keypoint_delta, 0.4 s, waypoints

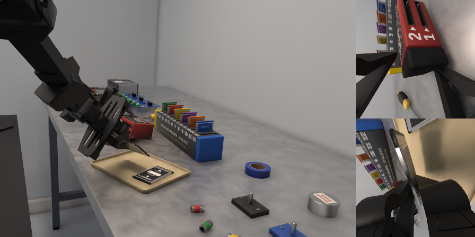R -113 272 755, 39 67 63, -41 74 -54, 4. L -152 288 1028, 86 43 -26, -40 90 17, 65. Camera 326, 2 25 97, 100 -6 0

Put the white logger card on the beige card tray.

R500500500498503497502497502 L490501516499503499502494499
